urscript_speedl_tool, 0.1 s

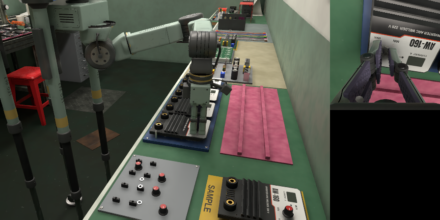R 96 411 702, 0 100 0, 10 0 100, 10. Base. Camera 1264, 0 45 89, 100 0 0

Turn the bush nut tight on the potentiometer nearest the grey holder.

speedl(in_tool([-0.001, -0.014, 0.003, 0.01, 0.00, 2.18]), a=5)
rq_move(234)
set_base([0.000, 0.000, 0.00])
